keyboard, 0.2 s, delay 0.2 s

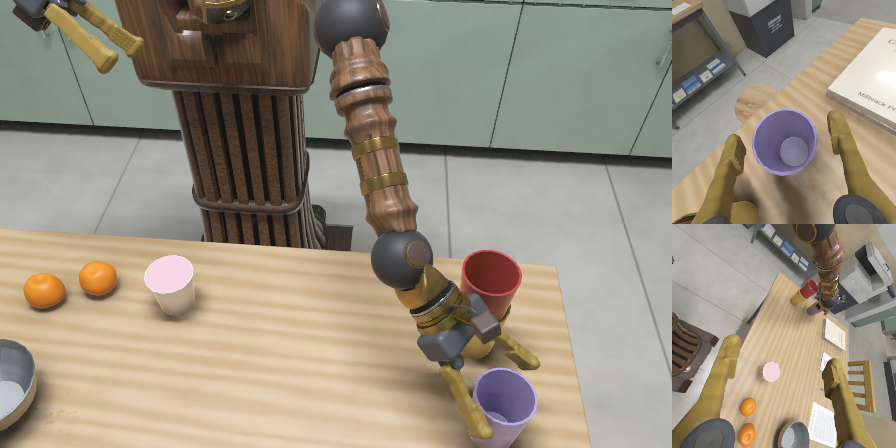R -277 422 693, 73 64 -25, 2 -38 -92, 100. L 201 682 354, 60 63 -49, -64 1 -77, 100. Camera 785, 0 73 68, 100 0 0

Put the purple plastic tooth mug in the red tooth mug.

-
